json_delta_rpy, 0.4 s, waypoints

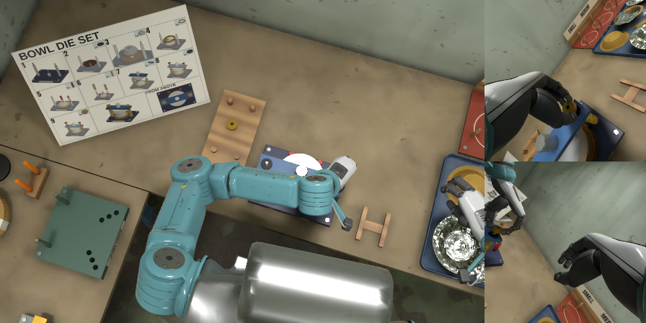R 411 -256 250, 40 31 -86, 71 48 51, 19, tips 15 30 125, 23 64 125, 6 64 125. L 394 -21 167, -1 0 -100, -95 31 1, 23, tips 15 -27 124, 24 -64 125, 7 -65 125. Base. Camera 18 75 1489, 26 9 -96, 30 -95 -1

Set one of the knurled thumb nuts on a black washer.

{"right": {"position": {"x": -0.1, "y": 0.0, "z": 0.0}, "thumb": {"thumb_x": 0.1, "thumb_y": 0.0, "thumb_z": 0.0}, "index": {"index_x": 0.0, "index_y": 0.1, "index_z": 0.0}, "middle": {"middle_x": 0.0, "middle_y": -0.6, "middle_z": 0.0}}, "left": {"position": {"x": 0.0, "y": 0.0, "z": -5.2}, "grip": 0.08, "thumb": {"thumb_x": 1.0, "thumb_y": -11.8, "thumb_z": -3.4}, "index": {"index_x": -0.9, "index_y": 5.6, "index_z": -1.2}, "middle": {"middle_x": -0.2, "middle_y": 5.8, "middle_z": -2.0}}, "base": {"forward": -0.1, "left": 0.0, "turn_left": 0.0}}
